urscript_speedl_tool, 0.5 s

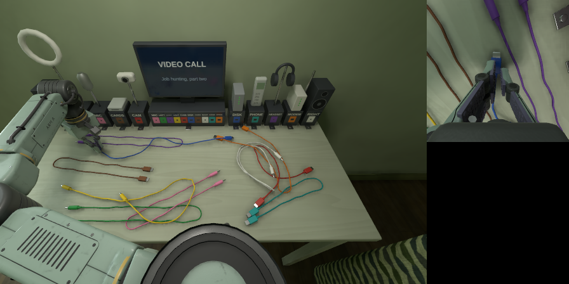R -452 548 446, -5 100 1, 48 1 88, 7. Base. Head 0 50. Camera 574, 0 76 65, 100 0 0

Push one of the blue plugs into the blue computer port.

speedl(in_tool([-0.001, 0.000, 0.001, 0.00, 0.00, 0.00]), a=5)
rq_move(255)
set_base([0.000, 0.000, 0.000])
set_head([0.00, 0.00])
